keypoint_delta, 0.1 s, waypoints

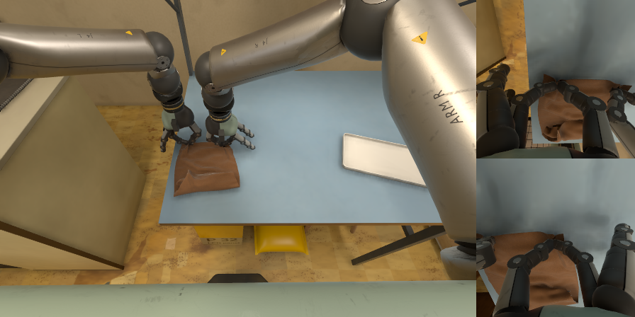R -46 554 447, 0 99 13, 100 -1 5, 0, tips 0 -10 144, 23 93 137, 0 0 145, -23 93 137. L -168 556 454, 6 100 -5, 100 -6 5, 0, tips 0 11 142, 23 -78 145, 0 -5 141, -23 -78 145. Base. Camera 574, 0 82 57, 100 0 0

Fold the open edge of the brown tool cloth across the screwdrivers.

R501487493501501501501500501t500516493i500493504m500480487r500494504 L500486494500500500500500500t500480489i500499500m500524484r500500500 B500500500
